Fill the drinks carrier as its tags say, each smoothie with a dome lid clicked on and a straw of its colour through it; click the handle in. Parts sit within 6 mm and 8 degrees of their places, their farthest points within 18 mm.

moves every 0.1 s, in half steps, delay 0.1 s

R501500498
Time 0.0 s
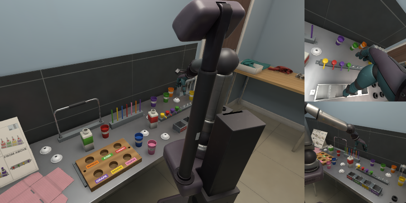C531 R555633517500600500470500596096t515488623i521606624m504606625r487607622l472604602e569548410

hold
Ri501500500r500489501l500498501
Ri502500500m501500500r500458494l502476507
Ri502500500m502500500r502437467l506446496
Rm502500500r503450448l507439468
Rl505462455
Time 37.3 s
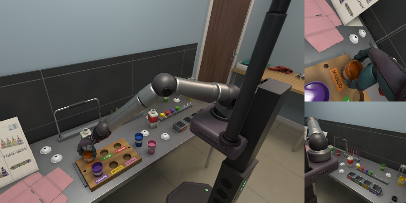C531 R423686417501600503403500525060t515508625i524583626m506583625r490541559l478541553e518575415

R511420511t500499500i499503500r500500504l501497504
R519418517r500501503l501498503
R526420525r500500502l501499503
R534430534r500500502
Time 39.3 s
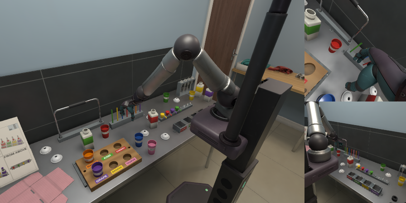C531 R474661477501600502425499566069t515505624i523589626m506588625r490540566l479539560e536539425

R590502622500534500500
R588500621500534500500
R587500623499534502500
R584500623499532502500
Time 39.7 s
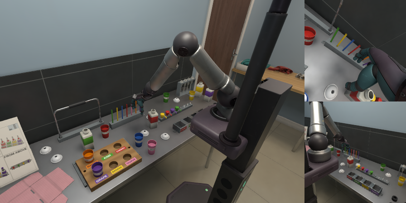C531 R488661496501600501439500579069t515505624i523589626m506588625r490540566l479539560e536539434

R583500625500532500500
R580500625500532500500
R579500627500534500500
R578500628502534501500
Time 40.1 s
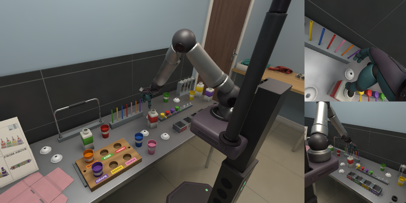C531 R501662517501600501454500589069t515505624i523589626m506588625r490540566l479539560e536538448

R577502630502534501500
R574502630502532501500
R571502631500532500500
R569500634500532500500
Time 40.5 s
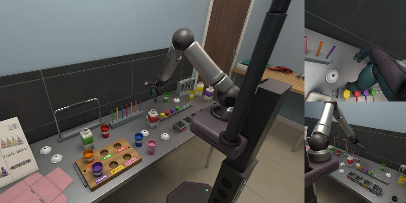C531 R513662538501600501471500596069t515505624i523589626m506588625r490540566l479539560e539541463

R567500632499534502500e537520602
R566500634499534502500e542524603
R566500634502532501500e546528601
R566502634502530501500e544534597
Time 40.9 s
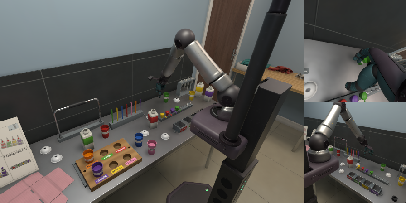C531 R524663559500600500490500599069t515505624i523589626m506588625r490540566l479539560e545544479

R565506628502526501500
R561512620500522500500
R555520608500516500500
R546530594500510500500
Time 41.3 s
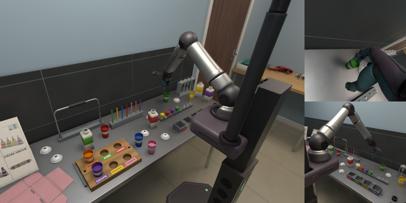C531 R534664580500600500504500600069t515505624i523589626m506588625r490540566l479539560e553551494

R539538581502506501500
R532546563502504501500
R525552547
R517552531
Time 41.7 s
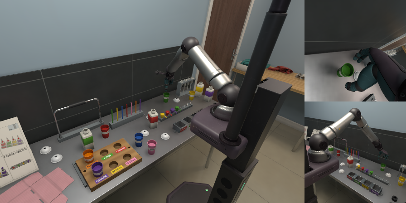C531 R540670593500600500508500600069t515505624i523589626m506588625r490540566l479539560e557560503

R509546517
R505532506
hold
hold
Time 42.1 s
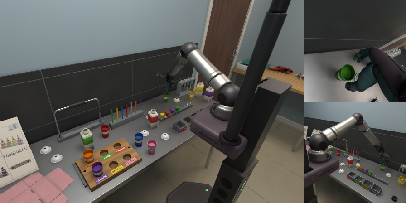C531 R542678597500600500508500600069t515505624i523589626m506588625r490540566l479539560e557565506

hold
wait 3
R500498497
hold
hold
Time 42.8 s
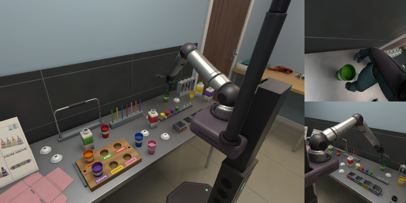C531 R542678597500600500508500600069t515505624i523589626m506588625r490540566l479539560e557565506

hold
R501514498
R503532500
R503548500
R501552498
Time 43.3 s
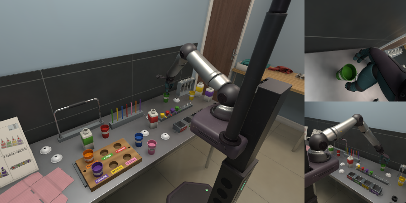C531 R542681597500600500508500600069t515505624i523589626m506588625r490540566l479539560e556569507

R501548498
R501538496
R501522498
hold
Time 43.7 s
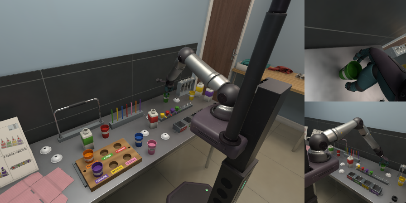C531 R542689596500600500508500600069t515505624i523589626m506588625r490540566l479539560e554574508

hold
hold
Rt500505500i500496500m500495500
hold
Ri500496500m500495500
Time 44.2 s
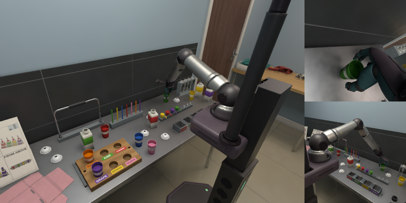C531 R542690597500600500508500600064t515507625i523586626m506586625r490540566l479539560e554574508

Rt500504500i500496500m500495500
Rt500504500i500496500m500495500
Rt500504500i500495500m500495500
Rt500504500i500495500m500495500
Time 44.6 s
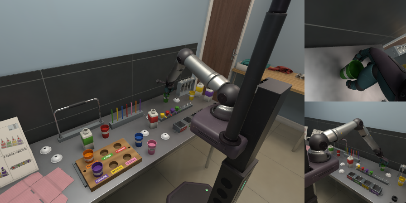C531 R542690597500600500508500600053t515512625i523582626m506580625r490540566l479539560e554574508

Rt500504500i500495500m500495500
Rt500504500i500495500m500495500
Rt500499500i500495500m500500499
Ri500498500m500501500
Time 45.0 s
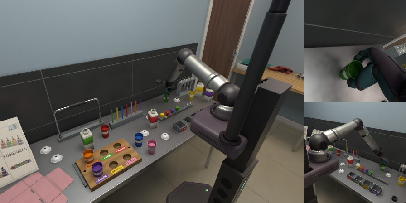C531 R542690597500600500508500600046t515514625i523576626m506576626r490540566l479539560e554574508

Rt500505499m500497499r500500499
R501496498t500510499i500498499m500495499r500500497l500500497
R501478498l501500497
R501456498i500496499r500500497
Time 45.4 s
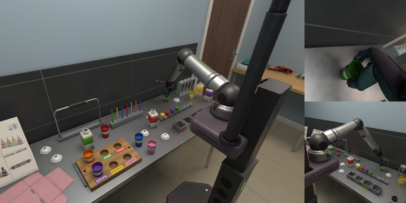C531 R542689596500600500508500600045t515515624i524575625m506575625r490540564l478539558e554574508

R499426494r500500497l501501498
R496410489l500500498
R492404481t501508499r500500497l500500498
R487408475l500500498
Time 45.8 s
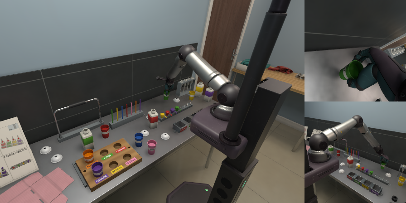C531 R541678596500600500509500600045t515515624i524575625m506575625r490540561l479540555e556564505

R482418468
R479428461m500495499r500501498l500501498
R472438451500498500500
R467444442
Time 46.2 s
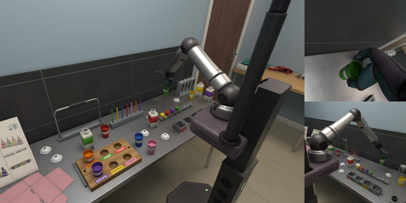C531 R538665591500600500508500600045t516515624i524575625m506575625r490540558l478540553e555553498

R461454432500494500500r500502499l500501499
R457464424498492499500e483456447
R452478415498488499500e480462444
R446488406498484499500
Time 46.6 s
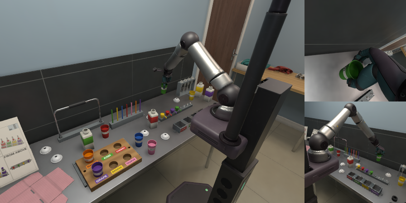C531 R531658580500600500505500600045t516515624i524575625m506575625r490542557l478541552e552546488

R439498392500480500500
R432504382500476500500
R428506377500474500500
R427508375499474502500
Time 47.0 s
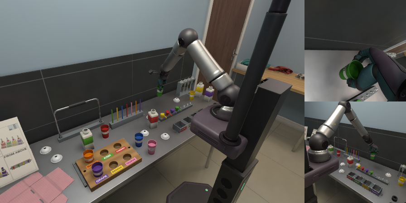C531 R521658563500600500494500600045t516515624i524575625m506575625r490542557l478541552e545542476

R428510374499474502500
R428510374499472502500
R426510373500472500500
R426510373500472500500
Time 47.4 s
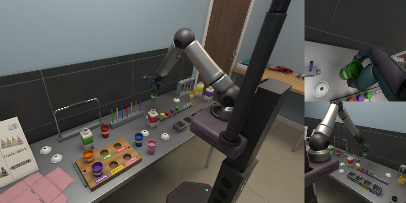C531 R508660542500600500479500598045t516515624i524575625m506575625r490542557l478541552e538541461

R426510373500472500500
R428510374500472500500
R428510374500472500500
R428510374498474499500
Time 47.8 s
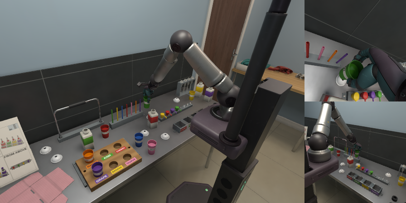C531 R496662522500600500463500593045t516515624i524575625m506575625r490542557l478541552e534541446

R428510374497474500500
R428510374499474502500
R428508374499472502500
R426508373500472500500
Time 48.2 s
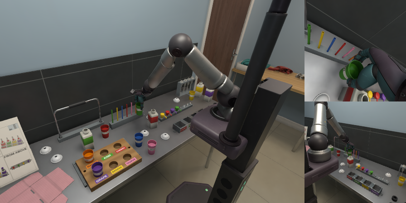C531 R483664501500600500450500587045t516515624i524575625m506575625r490542557l478541552e532543433

R425508374500472500500
R427510375500472500500
R428510374500472500500
R428510374499472502500e498518453
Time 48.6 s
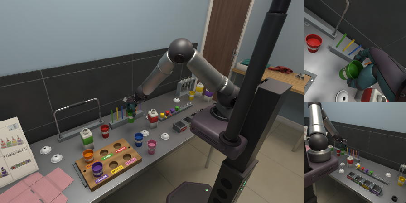C531 R471665481500600500437500578045t516515624i524575625m506575625r490542557l478541552e531545422

R428510374499472502500e497518458
R428510374499474502500e495520464
R426510373500474500500e494524465
R428512374500476500500e490530467
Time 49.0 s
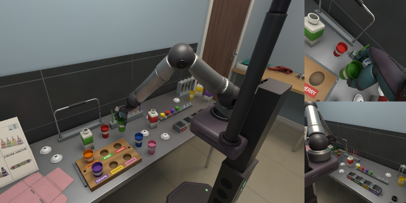C531 R458667461500600500426500567045t516515624i524575625m506575625r490542557l478541552e531549416

R430516378500480500500e487536467
R434520383499486502500e483542467
R443528400499490502500e482548468
R453532416e480552470
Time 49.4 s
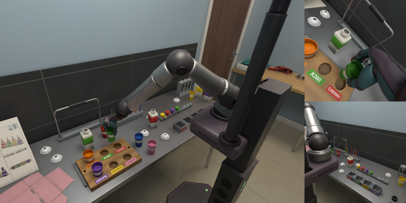C531 R446671441501600500419501559045t516515624i524575625m506575625r490542557l478541552e528555410

R468534443e483548477
R482532464e486540482
R493522482e490528490
Re495516494
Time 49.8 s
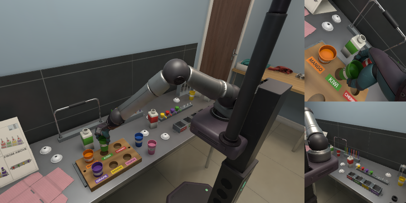C531 R441676431500600499418501557045t516515624i524575625m506575625r490542557l478541552e526561407

R501502498502500501500
hold
hold
hold
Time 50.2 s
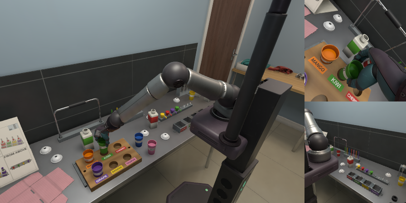C531 R440678431500600500418500557045t516515624i524575625m506575625r490542557l478541552e526562406

R502506501
R499516502
R499526502
R499530502
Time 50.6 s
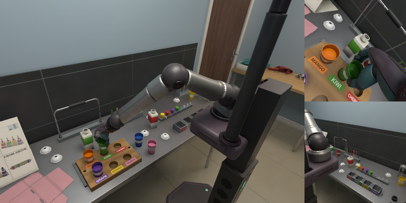C531 R440680431500600500418500557045t516515624i524575625m506575625r490542557l478541552e525564406

R502530501
R504532501
R503528500
R503524500
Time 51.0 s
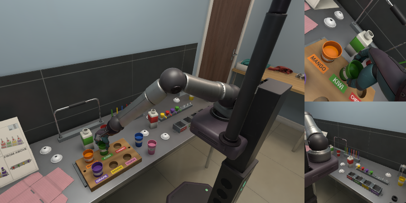C531 R440685431500600500418500557045t516515624i524575625m506575625r490542557l478541552e524569405

R501514498
hold
hold
hold
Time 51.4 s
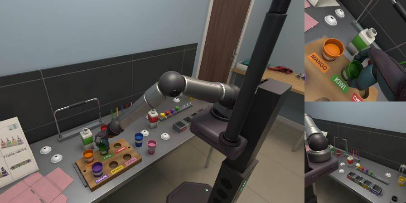C531 R440687431500600500418500557045t516515624i524575625m506575625r490542557l478541552e523571404

hold
hold
R504498501
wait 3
R503496500t500506499i499497500m500496499
Rt500502500i500499500m500499500
R503494500t500499500i500501500m500501500
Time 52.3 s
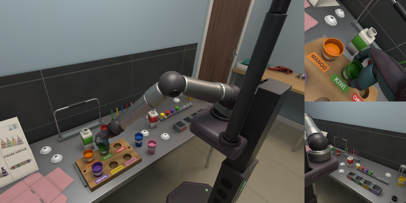C531 R440687431500600500418500557045t516515624i524575625m506575625r490542557l478541552e523571404

R504490501t500497500i500503500m500503500
R504476501t500495500i500505500m500505500
R503460502t500489500i500512500m500513500r500499504l500500502
R501446508t500492500m500511500l500500503
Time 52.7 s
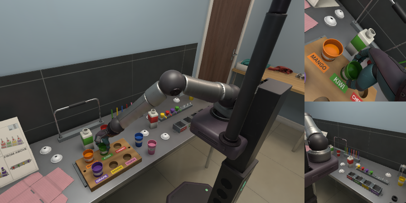C531 R440685431500600500418500557058t515509624i524582625m506582625r490542558l478541552e524568405

R498438516t500496500m500507500l500499503
R497442530r500500502l501497504
R493450545r500500502
R489462560500502500500l501499504
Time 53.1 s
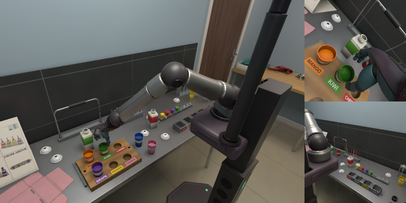C531 R439676435500600500418500557069t515505624i524588625m506589625r490541562l479539557e525561409

R487474573500504500500r500500502l500500502
R484486586500506500500r500500502
R484498596500508500500l500500501
R483510608500508500500r500500502e473518580
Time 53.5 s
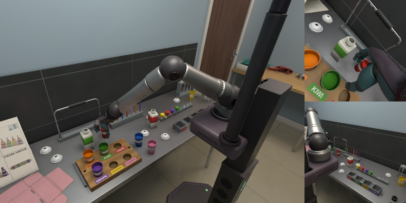C531 R437673448500600500420500559069t515505624i524588625m506589625r490541564l478539559e523560419

R481518614500508500500r500499501
R481522609500508500500
R483520598500508500500r500499501
R487518576
